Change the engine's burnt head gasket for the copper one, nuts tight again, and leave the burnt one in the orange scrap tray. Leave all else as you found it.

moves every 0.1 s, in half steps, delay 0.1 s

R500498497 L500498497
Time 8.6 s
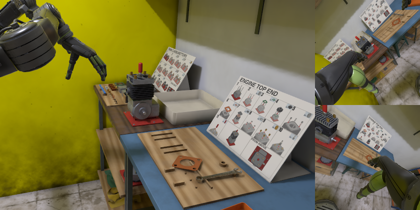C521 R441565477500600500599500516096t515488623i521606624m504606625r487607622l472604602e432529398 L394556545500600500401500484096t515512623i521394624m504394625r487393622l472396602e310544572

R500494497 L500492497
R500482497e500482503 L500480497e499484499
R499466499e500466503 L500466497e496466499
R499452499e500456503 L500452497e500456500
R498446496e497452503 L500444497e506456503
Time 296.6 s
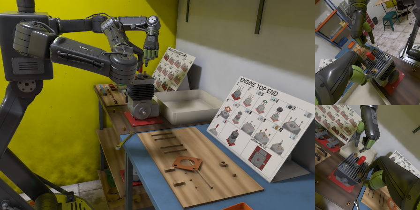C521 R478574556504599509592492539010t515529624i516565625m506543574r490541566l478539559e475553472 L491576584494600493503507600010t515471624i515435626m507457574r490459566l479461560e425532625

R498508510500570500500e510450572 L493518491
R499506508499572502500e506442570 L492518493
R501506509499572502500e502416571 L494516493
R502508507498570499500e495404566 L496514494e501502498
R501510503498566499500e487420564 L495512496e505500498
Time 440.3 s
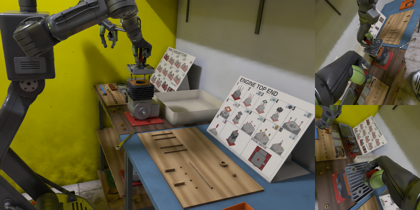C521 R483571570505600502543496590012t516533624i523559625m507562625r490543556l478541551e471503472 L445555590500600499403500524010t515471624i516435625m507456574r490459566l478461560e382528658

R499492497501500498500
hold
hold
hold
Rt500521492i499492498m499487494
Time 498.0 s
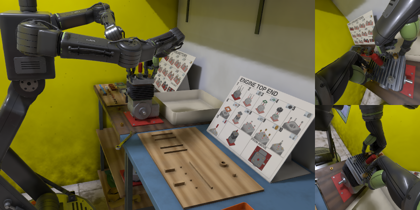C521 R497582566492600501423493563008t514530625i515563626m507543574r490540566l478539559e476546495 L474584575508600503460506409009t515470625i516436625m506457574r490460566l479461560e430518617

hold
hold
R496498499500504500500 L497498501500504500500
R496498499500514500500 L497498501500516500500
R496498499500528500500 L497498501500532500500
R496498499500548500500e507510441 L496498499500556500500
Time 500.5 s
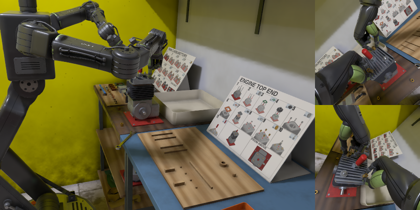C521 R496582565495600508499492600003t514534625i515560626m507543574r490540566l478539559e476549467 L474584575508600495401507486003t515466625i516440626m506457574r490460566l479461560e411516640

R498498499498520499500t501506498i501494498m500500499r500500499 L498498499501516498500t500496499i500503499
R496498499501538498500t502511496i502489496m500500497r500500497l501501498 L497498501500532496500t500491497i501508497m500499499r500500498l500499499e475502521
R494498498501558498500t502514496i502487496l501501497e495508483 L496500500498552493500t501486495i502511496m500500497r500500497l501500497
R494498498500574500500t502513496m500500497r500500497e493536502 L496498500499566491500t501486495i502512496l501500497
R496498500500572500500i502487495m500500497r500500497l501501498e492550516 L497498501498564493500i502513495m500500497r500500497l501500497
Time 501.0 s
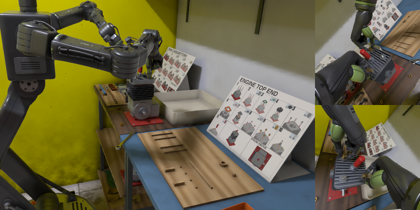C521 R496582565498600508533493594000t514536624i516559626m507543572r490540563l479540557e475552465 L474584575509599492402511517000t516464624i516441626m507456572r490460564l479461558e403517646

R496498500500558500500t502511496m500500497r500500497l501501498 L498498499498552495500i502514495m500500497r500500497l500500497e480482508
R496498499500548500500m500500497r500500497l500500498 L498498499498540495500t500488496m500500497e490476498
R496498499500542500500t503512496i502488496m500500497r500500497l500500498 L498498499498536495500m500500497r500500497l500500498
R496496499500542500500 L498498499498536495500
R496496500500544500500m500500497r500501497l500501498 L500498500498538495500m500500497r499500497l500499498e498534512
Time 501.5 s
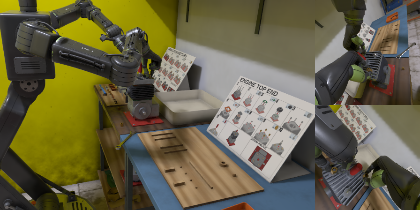C521 R496582565502600509575493566001t514535624i516558625m507544567r490540559l479540554e475556470 L474584575509599486419516557000t516463624i516441626m507456568r491460560l479461554e400513647

R496498500500546500500 L500498500499542497500e501574520
R496498500500546500500m500500497l500501498 L500498500499542497500m500500497r500499498l500499498
R498498499500530500500 L498498499499530497500
R498496499498512499500m500501498r500501499e503494510
Lt498488496m500499499r499499499l500499499
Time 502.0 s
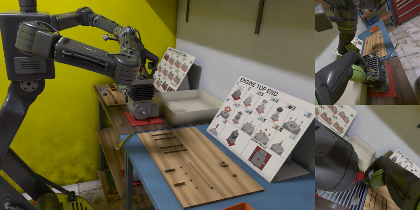C521 R496582565505600508593492536001t514535624i516558625m507544563r490541557l478541551e476556477 L474584576507598482441518579000t517464624i516441626m507456564r490459557l479460551e400526650

R498498499500500500500
hold
Lr500498499
hold
L497496497
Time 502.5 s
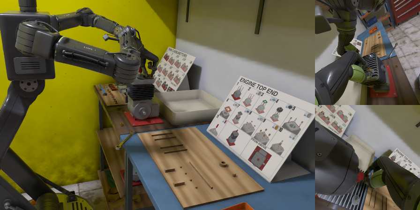C521 R496582565505600508593493536001t514535624i516558625m507545563r490542556l478541551e476556478 L474584576507598483441518579001t516463624i516441626m507455563r490457556l478459551e400526650

hold
hold
R498496499500498500500t503510497i501490496r499501500 L497496497500498500500t499490497i502512496
R498496499500492500500t501504499i500496499r500501500 L497498497500494500500t500496499i501505499
R498496499500480500500t500499500i500501500r500499500 L497498497500480500500t500501500i500499500
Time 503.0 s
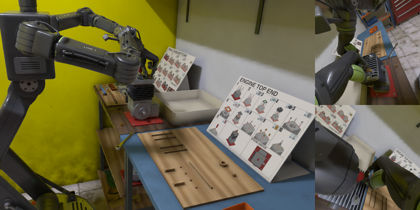C521 R496582565505600508592493538002t514535624i516558625m507545563r490543556l478542551e476556477 L474584575507598483439518577001t515464624i516441626m507455563r490457556l478459551e400525650

R498496499500466500500t500498500i500503500r500499500 L496498499500466500500t501503500i500497500
R499496497501460498500t500497500i500504500 L495498496502462501500t500504500i499496500
R500498496502462501500 L495500496501462503500t501503500
R499500497502462501500 L497500497502460505500
R501500498500460500500t501499500m500499505r500500503l500499501 L499500497502460505500t500502500
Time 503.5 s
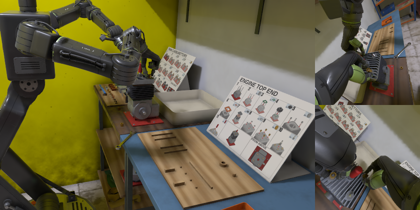C521 R496582565502600509573492567008t514531624i516562625m507545563r490542556l478541551e475556469 L473584575510599487417515553007t515467624i515436626m507455563r490457556l478459551e400512647

R501498498500460500500m500499504r500499504l501498505e500486477 L499498497500460504500
R498498499500452500500m499499508r500499508l500499504e505464476 L497498497502450505500
R498498499500436500500l500499503e506448477 L499498497502434507500t501502500
R501498498500424500500l500500502 L500498496501422509500i500501499m500500501r500501501l500500501
R503496497500420500500i499500500m500500502r500500502 L500498496500420506500t500501500m500500502r500502502l500501502
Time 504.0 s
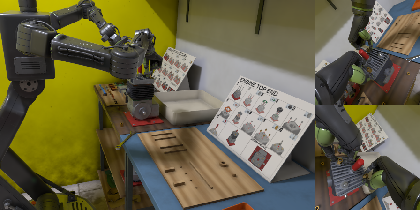C521 R496582565498600508528493596007t515531624i516563626m506543571r490540564l478540556e476548464 L473584575508599493400509502009t516469624i515436626m507455563r490457556l478459551e408514642

R500498500500420500500m500500502l501500502 L500498496500420504500m500503504r500501504l500501503
R499498502500418500500m500500502r500500501 L499498497499416502500m500501506r500503504l501502506e565494432
R497498501499408502500m500500502l500500502 L496498499500408500500m500500504r500501506l500500504
R496498500500400500500 L496498499502402501500m500500503l500500502e566502413
R495498502500410500500 L496500499501410503500m499500502r500499503l500500502
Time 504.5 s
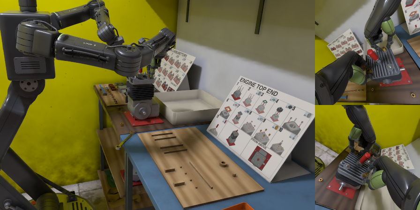C521 R496582565492600504448493585007t515531624i515563626m506543574r490540566l478540559e477549482 L474584574510600500432507427008t515470624i515437625m507457569r490460563l478460556e425514624

R497496503500430500500e495468596 L496500499499428502500m499500502r500500502
R497496501500460500500 L496498499500460500500m500500502r500500502
R496496499501486498500 L496498499500486500500m500500502l501500501
Rl501499501 Lm500500502r500500501l501500501
Lm500500502
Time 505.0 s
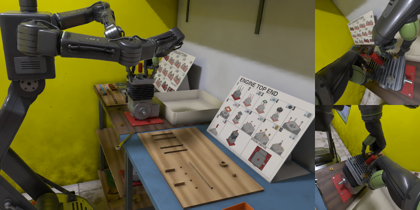C521 R496582565492600501422493563007t515531624i515563626m506543574r490540566l478539559e477545494 L473584574508600503461506408008t515470624i515436625m506457572r490460566l479460559e430516616

Lm500499502
Ll500501501
R499500502 L499498502
L499498504
hold
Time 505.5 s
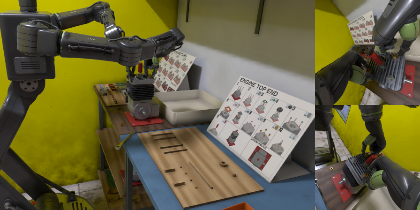C521 R497582566492600501423493563007t515531624i515563626m506543574r490540566l479539560e476545494 L474584575508600503460506408008t515470624i515437625m506456574r490460566l479461560e430516616

hold
hold
R498498499500486500500t501504500i501494500 L498498499500492500500t500496500i501504500
R498498499500474500500 L498498499500484500500
R496498500498482499500t500504500i500498499 Li500504500
R496500499498498499500t500504500i500500499 L498498499500500500500t500501500i500504500
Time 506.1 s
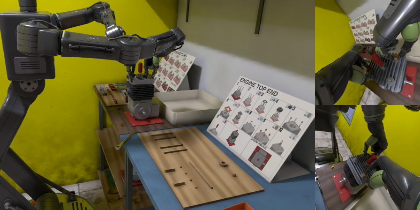C521 R497582566492600500416493554003t515534624i516561626m506543574r490540566l479539560e475543500 L474584575508600504467506406004t515467624i516440625m506456574r490460566l478461560e431517615

R497500497500516500500 L498498499500516500500i500504500
R497498497500534500500t500501499i501495499 L498498499500534500500i501504500
R497498497500562500500t501505498i502490498m500500498r500500498l500501498e511518417 L496498499500560500500t500496499i500502499e471484543
R497498497501586498500t501510496i502485495m500500497r500500497l501500497 L496498500500584500500t500491498i501507497m500500498r500500498l501499498
R496498494501596498500t502511496m500500497l501500497 L496498500500594500500t501487496i502512495m500500497r500500497e444494577
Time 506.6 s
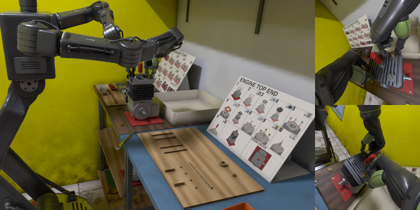C521 R497582566492600502439494579001t515535624i516560626m506543573r490540565l479539559e478547482 L474584575508600501436506423004t516468624i516442626m506456574r490460566l479461560e425514625

R497498497502596501500m500500497r500500497l501500497 L497498501501592498500m500500497l501500497
R497498497502588501500t502511497m500500497r500500497e495486428 L497498501501586498500i502513496m500500497r500500497l501500497e435502572
R494496498503582499500i502488496m500500497l500500498 L497498501499580497500t500490497m500500497r500500497
R494498498501578498500m500500497r500500497l500500498 L496496500500576496500m500500497r500500497l500500498
R494498498500576500500e497514490 L496498500498574493500i502513495m500500497r500500497l500500498e447508545
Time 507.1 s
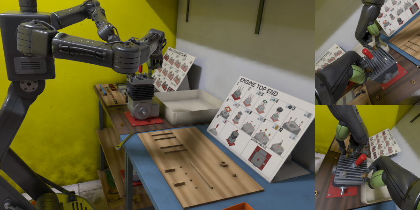C521 R496582565497600508519493598000t514536624i516559625m506544568r490540561l479539555e477543464 L474584575508600495400508494002t516465623i516442626m507456569r490460561l479461555e408515643

R494498500500574500500t503511496m500500497r500501497l500501498e495550513 L496498500496572492500
R496498500501562498500e496550522 L496498500496560492500m500500497r500499497l500499498
R496498500501546498500m500500497l500501498 L496498500496544494500e484478503
R496498500500538500500m500501498r499501498 L495500502497536497500i502513495m500500497l500499498
R496498500500538500500 L496500500497536497500t501492498m500500497r499499499e498482495
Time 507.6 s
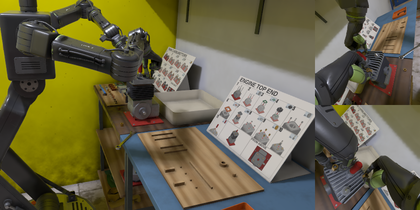C521 R496582565501600509568492573001t514535624i516558625m506544565r490541557l479540552e476551467 L473584575510599488413515548001t515464623i516441626m507456566r490459558l479460552e401511646

R496498500498538499500 L496500500497536497500e498516506
R496498500498540499500m500501499r500502499l500501499 L496500500498538499500e496560522
R495498502498542499500 L496500500500542500500m500499499r500499499l500499499e502592524
R495498502498540499500 L496498500497540501500
R497498501500524500500 L496498500497524501500
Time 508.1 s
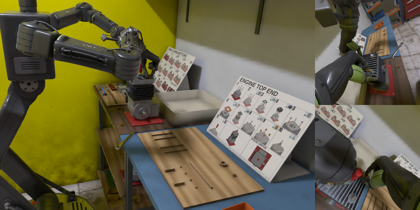C521 R496582565504600508590493542002t514535624i516558625m507545563r490543556l478541551e477552476 L474585575507598484436517575001t515464623i516440626m507455563r490458556l478459551e400525650

R497498501500508500500
hold
Rt505513496i502489496
Rt503509498i501493498 Lt501495499i502510497
R497496501500496500500t501503499i500498499 L498498499498496499500t500499499i500503499
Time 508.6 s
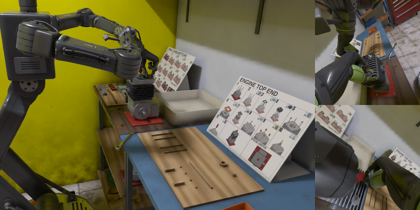C521 R496582565505600508593493536002t514535624i516558625m507545563r490543556l478542550e477552477 L474585575506598483442517579001t515464623i516440626m507455562r490458556l478458551e400526650

R497496501501490498500t500499500i500501500 L500498500498490499500t500501500i500499500
R497496501501478498500t500497500i500503500 L498498499500478500500t500503500i500497500
R500498500500466500500 L498498499502464501500i500497500
R501498496500462500500 L497498497501460503500
R501498496500460500500 L497498497501460503500t500502500e506460485
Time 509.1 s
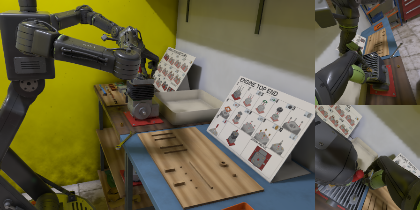C521 R496582566504600509584492553007t514532624i516561625m507545563r490543556l478542550e476552471 L474584576509598485427517566005t515466623i516437626m507455562r490458556l478458551e399517649

R499498497500458500500 L497500497502460505500t500502500
R499498497500460500500i500501500m500500501r500499501l500500501 L497500497502458505500t500501500m500500501r500500501l500500501
R499498497500458500500e499486478 L499498497502456505500
R501498498499444502500m500501503r500499502l500499501 L499498497502444507500
R500498500499428502500i499501500m500501503l500499501 L500498496502428507500
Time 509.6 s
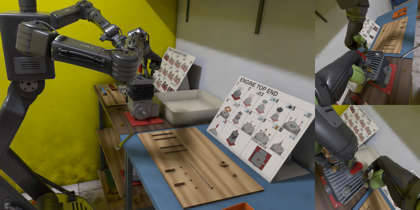C521 R496582565500600509556493583007t514531624i516562625m507545564r490542557l478541551e476550465 L473584575509599490406512533007t515467623i515436626m507455563r490458557l478458551e403517647

R501496498500420500500t500499500m500498506r500499506l501498505 L500498496502418507500e560496454
R501498498501416498500m500499504r500500504l501499505 L500498496500416506500t500501501m500502503r500502502l501502502
R500498500502416501500t501499500r500499503l501499503 L499496497501414503500m500501505r500502503l501502503
R497498501500410500500m500499504r500500502l500500502 L498498499501410503500t501501501m500500505r500503504l500500503e569492423
R497498503500402500500l500500502 L496498499499402502500t501501500m500500504r500500505l500501503
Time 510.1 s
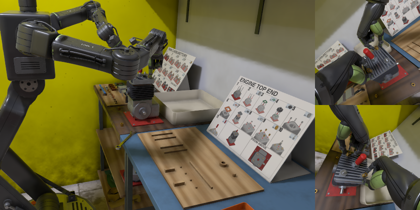C521 R497582565494600506483493598009t515530624i515563625m507545569r490541562l479539556e477551474 L474584575509600497410507457007t514468624i515436626m507456567r490460559l478460554e420515632

R495496502500404500500m500499504r500500502 L497498497500406500500r500500504l500500502
R495498502500418500500r500500502l500500502e496468603 L497500497502418501500m499500502r500499503e547510430
R497498501500444500500 L496500499501442503500m499500502r500500502l501500502
R498496499501474498500r500500502l501500501 L496498499499474502500m500500502r500500502
Rr500499501l501500501 L496498499500494500500m500500502
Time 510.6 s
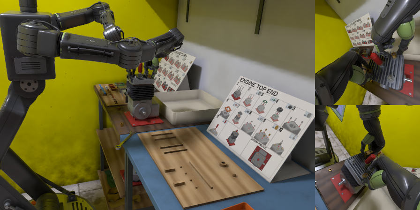C521 R497582566491600501423492563008t515530624i515563625m507543574r490541565l478539559e476546494 L474585575508600503459506409008t515469624i516436626m506456571r490460565l479460557e430517617

Rr500499501 Lt500501500m500500502l500500502
Lm500500502
Lm500500502
hold
L498498499500502500500
R496498499500504500500 L496498499500504500500
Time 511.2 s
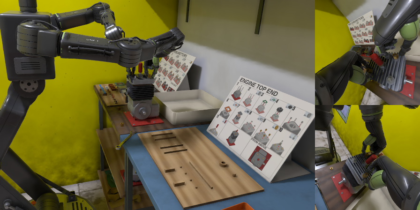C521 R497582565492600501423493563008t515530624i515563625m507543574r490540566l479539560e476546494 L474585575508600504460506409009t515470624i516436626m506456574r490460566l479461559e430517617

R496498499500514500500 L496498500500514500500
R496498499500528500500 L497498501500530500500
R496498499500548500500 L497498501500552500500
R496498499500566500500e504512420 L497498501500570500500e462490558
R497498497500574500500 L497498501500580500500
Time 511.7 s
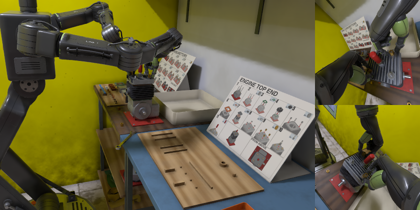C521 R497582565493600503444493582008t515530624i515563625m507543574r490540566l479539560e477549481 L474585575508600501434506425009t516470624i516436626m506456574r490460566l479461559e424516625

R497498497500574500500 L496498500500580500500e444496571
R496498499503564499500 L497498503498568499500
R496496500503550499500 L497498503499552497500
R497498501502528501500 L499498502499530497500
R498498499
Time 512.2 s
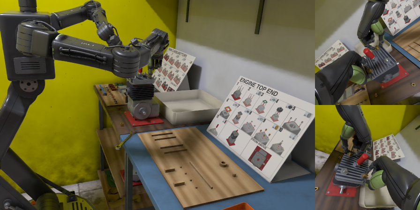C521 R496582565496600508497492600008t515530624i515563625m507543574r490540566l479539560e477549467 L473584575508600496403507477009t516470624i516436626m506456574r490460566l479461559e413516639

hold
hold
hold
hold
L496498499
R496498499498500499500 L494498498
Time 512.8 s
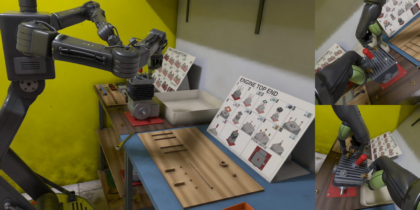C521 R496582565495600508499492600008t515530624i515563625m507543574r490540566l479539560e477549467 L474584575509600495403507479009t515470624i516436626m506456574r490460566l479461559e413516639

hold
hold
hold
Rt500504500i501495500 Lt499496501i500507500
R498496499
Ri501495500 Lt500496500i501507499
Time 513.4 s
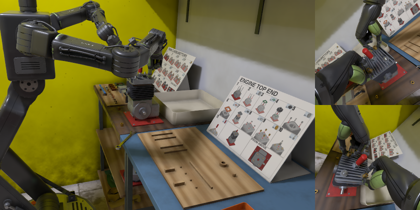C521 R496582565496600507499493600004t515533624i516560626m507543574r490540566l479539560e477548467 L473584575509600495403507479005t515468625i515439627m506456574r490460566l479461559e413516639

R498498499500504500500t500503501i499500500 L498498499502504501500t500494500i500502499
R498498499500520500500 L498498499502518501500t500494500
R496498499500538500500t500501500i500496499 L496498499501534498500t500499499i501504499e475500523
R494498500500556500500t500505497i501490497m500500498r500500498l500500498e497498484 L496498500500554496500t501495497i502510497m500500499r500500499l500500499
R494500500500572500500t501510496i502485495m500500497r500500497e494528493 L497500501498570493500t501490496i503515495m500500497r500500497l500500497
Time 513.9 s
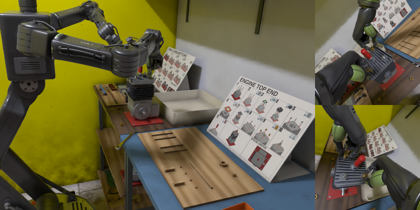C521 R496582565497600508525493597002t515534624i516560626m507543574r490540566l479539559e476547464 L473584575508599494400508504002t515464624i516440626m506456574r490460566l479461559e407516643

R496498499500572500500t502511496m500500497l501500497e493548512 L497498501497568490500t501488496i503517494l501500497
R496496499503558499500i502486495m500500497r500500497e495540519 L496498500496554492500m500500497r500500497e471488515
R496496499501544498500m500500497r500500497l501501497 L496498500498542495500m500500497r500500497l501499498
R496496499500538500500t502512496m500500497r500500497 L496498499498536495500m500500497l500500498e492476497
R496498499500538500500m500500497r500500497l500500498 L496498499497536497500m500500497r500500497l500500498
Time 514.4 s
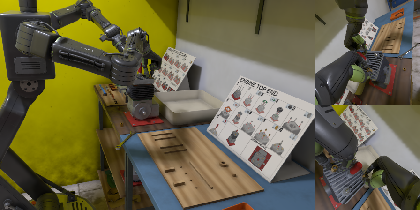C521 R496582565502600509570492571001t515535624i516558625m507544569r490540561l479540555e475555468 L473584575510599488415515550000t515463624i517441626m506456569r490460561l479460555e400513647

R496498499500540500500m500500497r500500497l500500498 L498498499497536497500m500500497r500500497l500500498e499504502
R494496498500540500500 L498498499497538497500e498552516
R496496500500540500500m500500497r500501498l500501498 L498498499499540497500m500500497r500499498l500499498e501580522
R496498500500540500500 L498498499499538497500e505582515
R496496499498526499500 L496498499499526497500
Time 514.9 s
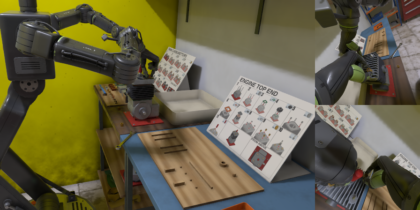C521 R496582565505600509591492540001t514535624i516558625m507544565r491541557l479541552e476556476 L474584576507598483437518576000t516464624i517441626m506456565r490459558l479459552e400525650

Ri502487496m500501498r499501499l500501499 Lm500499498r500499499l500499499
R496496499500502500500
hold
Rr500501499 Lr499499499
Rt502509497i502490496 Lt501491497i501513496
R498498499500496500500t501503499i501496499 L496498499500498500500t500497499i500505499r500499500
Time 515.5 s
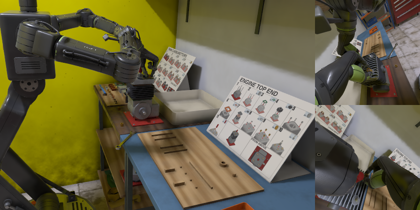C521 R496582565505600508593492535002t515535624i516558626m507545563r490542556l478542551e476555477 L474585576506598482441518579001t516463624i516441626m507455563r490458556l478458551e400527651

R498496499500494500500t500499500i500501500r500499500 L496498499500494500500t500501500i500499500r501501501
R498496499500482500500t500497500i499503500 L497498497500482500500t500503500i500497499
R498498499500468500500t500497500i499504500 L496498499500468500500t500505500i500496499
R499498497500460500500 L497498497502460501500t501504500e499454491
R500498496500456500500i499503500m500499503r500500503l500499502 L496500494503458503500e503472492
